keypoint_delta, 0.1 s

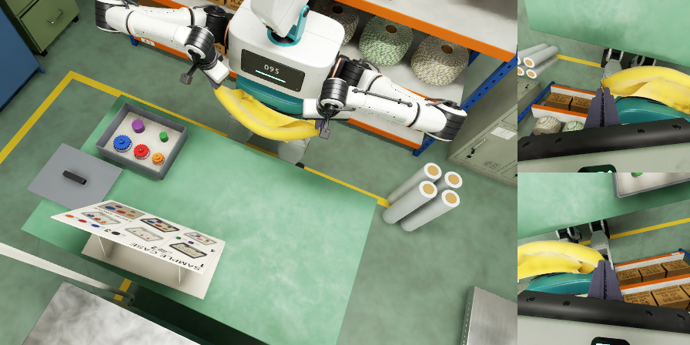R -66 925 735, 11 96 27, -73 -10 67, 2. L 267 926 597, 11 96 27, -99 10 5, 3. Base. Camera 1171, 7 91 42, 100 -8 0

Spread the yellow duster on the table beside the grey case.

R492538481494502498501503492 L492538481501501494492502496 B500500500
